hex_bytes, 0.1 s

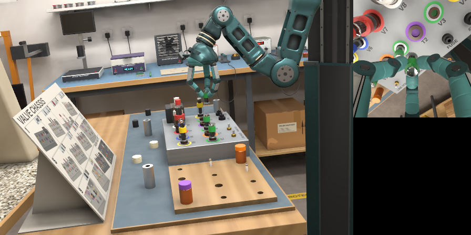R 67 278 1288, 0 100 -1, 96 0 28, 15, tips 0 -16 151, 14 8 152, -14 8 152. Base. Camera 452, -3 26 96, 99 10 0

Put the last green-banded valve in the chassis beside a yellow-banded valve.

8F17FF85B8157F98A1FFF800800800800800800800800800800800800
